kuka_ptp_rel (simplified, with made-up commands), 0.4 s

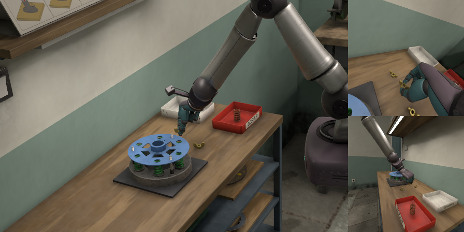R joints 4 36 -4 108 96 -23 -36, 583 -125 897, 28 11 -95, 37 -93 0, 4, tips 16 32 124, 16 59 126, 7 44 67, -10 41 59, -21 41 53. Torso joints 675. Camera 80 1542 1815, 27 -85 -44, -96 -26 -8

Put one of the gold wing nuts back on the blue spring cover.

PTP_REL {A1 1.13, A2 -8.63, A3 7.87, A4 1.60, A5 9.45, A6 -2.74, A7 -15.28}
GRIP(0.0)
